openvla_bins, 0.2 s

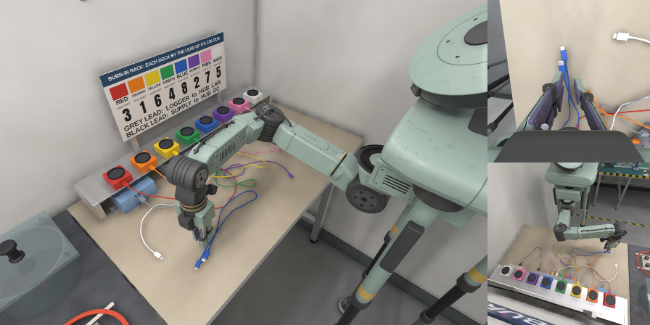R -118 205 752, 1 74 67, -87 -33 37, 19. Base. Camera 1582, -1 -74 -67

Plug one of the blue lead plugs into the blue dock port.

124 152 121 128 114 114 40 128 128 128
